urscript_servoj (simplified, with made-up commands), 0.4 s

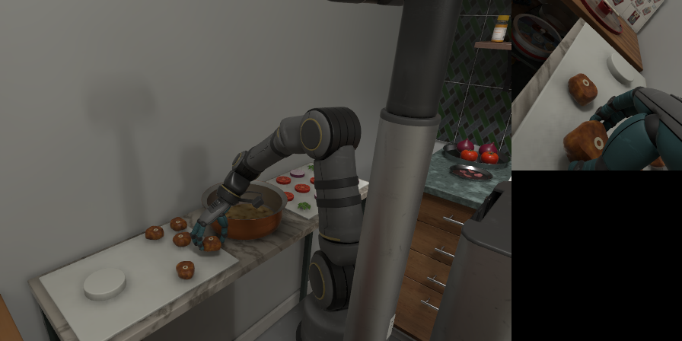R joints 31 14 17 114 41 59 -112, 426 11 51, 0 1 -100, 29 96 1, 45, tips 13 11 104, 18 69 106, 3 68 105. Torso joints 452. Base. Camera -183 494 586, 63 -67 -40, -72 -70 2
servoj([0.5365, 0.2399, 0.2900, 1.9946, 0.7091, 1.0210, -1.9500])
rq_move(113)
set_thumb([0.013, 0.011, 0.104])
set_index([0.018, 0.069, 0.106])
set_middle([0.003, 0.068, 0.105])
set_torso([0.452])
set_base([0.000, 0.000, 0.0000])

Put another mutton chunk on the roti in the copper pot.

servoj([0.6138, 0.1611, 0.2050, 1.8351, 0.6793, 1.1856, -1.7734])
rq_move(159)
set_thumb([0.013, 0.016, 0.104])
set_index([0.018, 0.064, 0.106])
set_middle([0.003, 0.067, 0.105])
set_base([0.000, 0.000, 0.0005])
